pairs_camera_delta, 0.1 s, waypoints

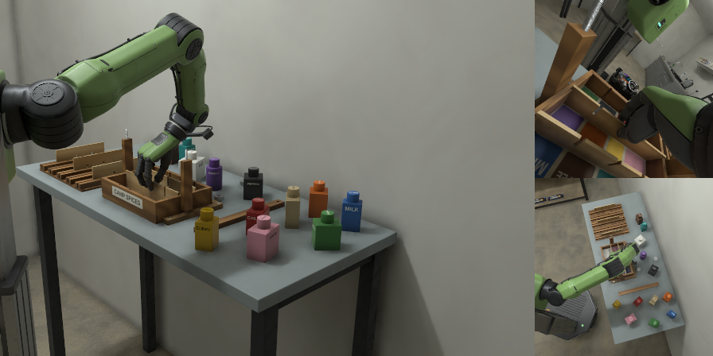R -302 16 1500, -21 91 37, -71 12 -69, 2, tips 14 38 125, 24 56 126, 5 56 125, -10 43 56. Base. Camera 557, 4 -95 -32

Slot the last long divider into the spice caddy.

position x=+1 y=-19 z=-6 rotation rx=-0.2 ry=-0.2 rz=+0.2 grip=+17 thumb thumb_x=+0 thumb_y=-9 thumb_z=-1 index index_x=+0 index_y=+9 index_z=-1 middle middle_x=+0 middle_y=+9 middle_z=+0 ring ring_x=+0 ring_y=-3 ring_z=+6 | base forward=-1 left=+0 turn_left=+0.0
